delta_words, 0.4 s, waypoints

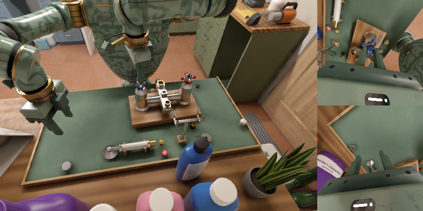R -271 403 270, 1 100 0, 7 0 100, 54. L -55 352 426, 0 100 0, -38 0 93, 21. Base. Camera 1440, 2 76 65, 100 -3 0

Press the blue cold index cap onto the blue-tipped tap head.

R right 0 tipaway 0 L right 1 down 18 tipaway 0 close 21 B500500500
